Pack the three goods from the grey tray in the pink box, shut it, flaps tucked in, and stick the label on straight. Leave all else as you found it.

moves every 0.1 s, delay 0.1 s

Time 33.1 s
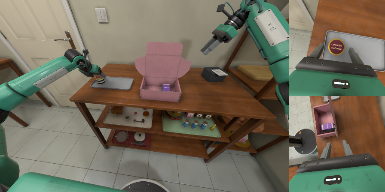C541 R577541385446584508515500599040e620545303 L418590406509580559599500485085e359567301 E508540

L501508505
hold
hold
L501498499500500500466
hold
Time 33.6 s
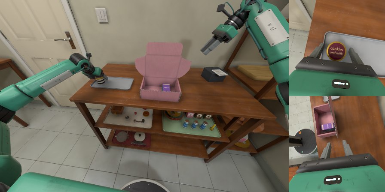C541 R577541385446584508515500599040e620545303 L419594409509580560599500485085e360569303 E508540

hold
hold
L500497498
L501486496
L505474494
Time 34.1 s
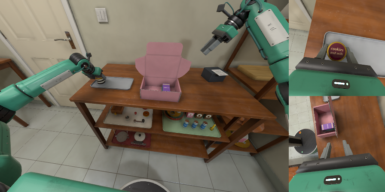C541 R577541385446584508515500599040e620545303 L419594409509580559599500485059e360568303 E508540

L517472490e506489508
L529476486
L539479484
L544483482
L546484482
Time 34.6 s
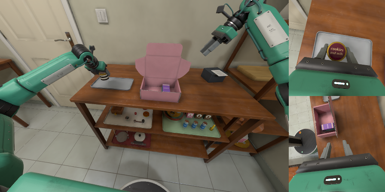C541 R577542385446584508515500599040e620546303 L433582403509580560599500485059e363565307 E508540

L546484482
L547484482
L547486482e525491523
L547489483e528490522
L548491484
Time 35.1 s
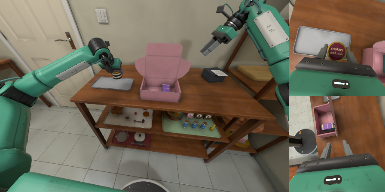C541 R577542385446584508515500599040e620546303 L458574393509580560599500485059e375562318 E508540

L549493485
L549495486
L549497487
L549498487
L549498488
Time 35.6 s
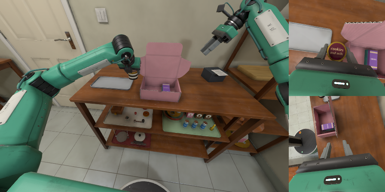C541 R577541385446584508515500599040e620545303 L486571386508580559599500485059e394557330 E508540

L549498487
L547499487
L544501489
L533506492
L520510495
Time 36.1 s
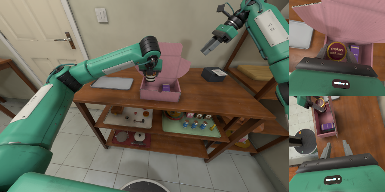C541 R577542385446584508515500599040e619545303 L511572380508580559599500485059e417555338 E508540

L509507498
hold
hold
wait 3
L497499499
hold
